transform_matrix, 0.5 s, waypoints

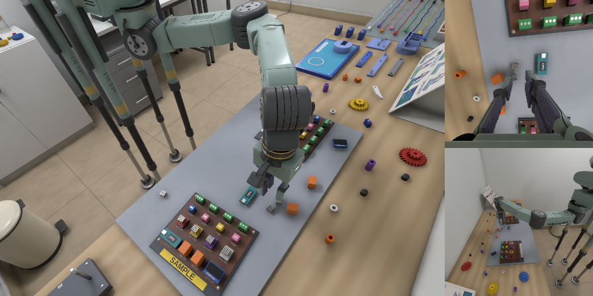R 805 -168 77, -1 0 -100, -100 6 1, 24. Base. Camera 931 -441 570, -47 47 -75, 78 61 -10
matrix: -0.063 -0.998 -0.010 0.805 -0.998 0.063 0.001 -0.168 0.000 0.010 -1.000 0.077; gripper: 0.024
base: 0.000 0.000 0.000

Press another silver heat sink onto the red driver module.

matrix: -0.193 -0.981 -0.003 0.810 -0.981 0.193 0.001 -0.187 -0.001 0.003 -1.000 0.069
